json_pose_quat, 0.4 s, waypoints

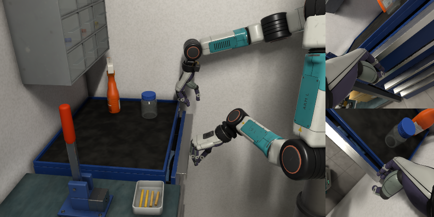R 557 44 202, -32 -38 -87, 62 61 -50, 32, tips 15 24 122, 21 71 123, 4 71 123, -12 72 120, -28 73 108. L 371 215 84, 13 11 -98, -76 -63 -17, 0, tips 15 -44 122, 21 -55 121, 4 -50 123, -13 -52 119, -27 -54 107. Camera -232 933 765, 66 -60 -45, -68 -73 -2
{"right": {"position": [0.557, 0.044, 0.202], "rotation": [0.079, -0.368, -0.894, 0.245], "gripper": 0.032, "thumb": [0.015, 0.024, 0.122], "index": [0.021, 0.071, 0.123], "middle": [0.004, 0.071, 0.123], "ring": [-0.012, 0.072, 0.120], "little": [-0.028, 0.073, 0.108]}, "left": {"position": [0.371, 0.215, 0.084], "rotation": [0.079, -0.902, 0.422, -0.036], "gripper": 0.000, "thumb": [0.015, -0.044, 0.122], "index": [0.021, -0.055, 0.121], "middle": [0.004, -0.050, 0.123], "ring": [-0.013, -0.052, 0.119], "little": [-0.027, -0.054, 0.107]}}

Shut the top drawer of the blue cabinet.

{"right": {"index": [0.021, 0.071, 0.122], "ring": [-0.012, 0.071, 0.120], "little": [-0.027, 0.073, 0.108]}, "left": {"position": [0.378, 0.220, 0.084], "rotation": [0.073, -0.901, 0.426, -0.034], "thumb": [0.015, -0.048, 0.121], "index": [0.021, -0.054, 0.121], "middle": [0.004, -0.049, 0.123], "little": [-0.027, -0.053, 0.107]}}
